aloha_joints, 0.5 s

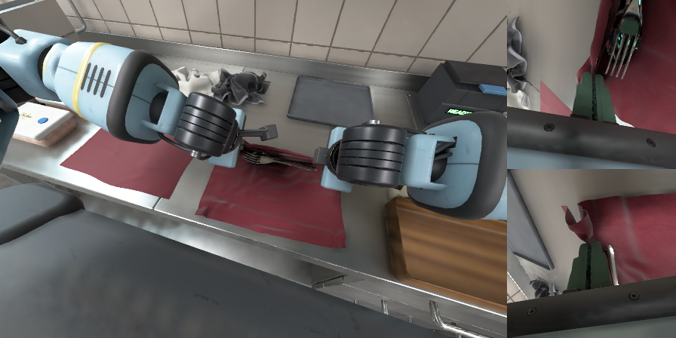R joints 119 28 -94 123 51 -87 3, 506 -64 43, 60 5 -80, -80 -5 -60, 2. L joints 131 40 -106 132 -126 83 10, 489 152 50, 60 4 -80, -80 -5 -60, 2. Torso joints 380. Base. Head 17 54. Camera 193 22 392, 56 17 -81, 30 -95 0
[2.288, 0.705, -1.850, 2.309, -2.196, 1.442, 0.179, 0.02, 2.080, 0.492, -1.647, 2.145, 0.886, -1.515, 0.053, 0.02, 0.380, 0.000, 0.000, 0.000, 0.302, 0.949]

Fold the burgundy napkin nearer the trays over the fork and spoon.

[2.233, 0.676, -1.921, 2.414, -2.439, 1.544, 0.335, 0.00, 2.035, 0.486, -1.723, 2.250, 0.660, -1.579, 0.184, 0.00, 0.380, 0.000, 0.000, 0.000, 0.302, 0.949]
